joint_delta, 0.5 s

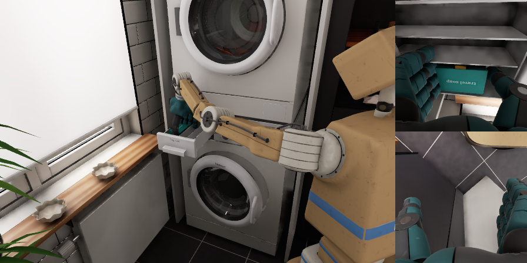R joints 2 5 116 5 -110 -87, 373 -258 494, 0 0 -100, 0 100 0, 156, tips 0 -96 181, 43 93 184, 14 93 184, -14 93 184, -43 93 184. L joints 81 32 31 22 -97 -51, 789 384 815, 18 2 -98, -70 70 -12, 93, tips 0 61 180, 43 -58 183, 14 -58 183, -14 -58 183, -43 -58 183. Torso joints 293. Camera -418 663 1424, 85 -25 -46, -31 -95 -5

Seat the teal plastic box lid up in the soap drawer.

R500500499500500500500 L488492480498534496485t500481499i500508500m500508500r500508500l500508500
